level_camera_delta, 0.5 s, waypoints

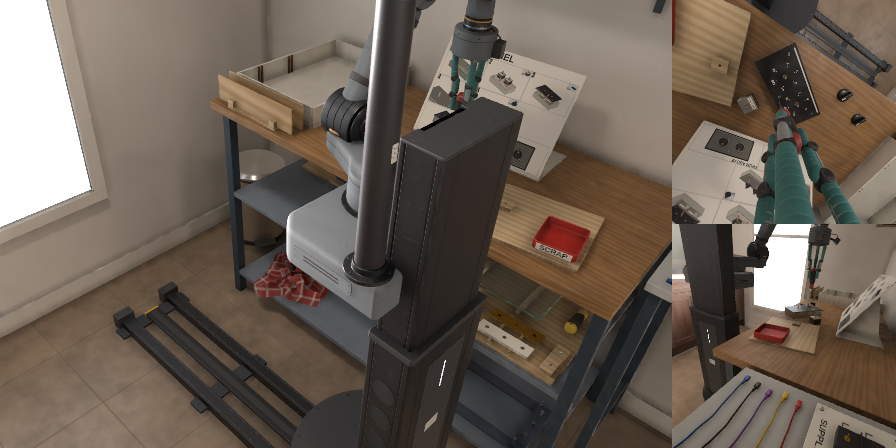R 345 656 1378, 0 100 1, -88 0 -48, 31. Base. Camera 1745, 3 60 80, 100 -5 0

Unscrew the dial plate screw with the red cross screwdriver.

R500500500500607500470 B500500500
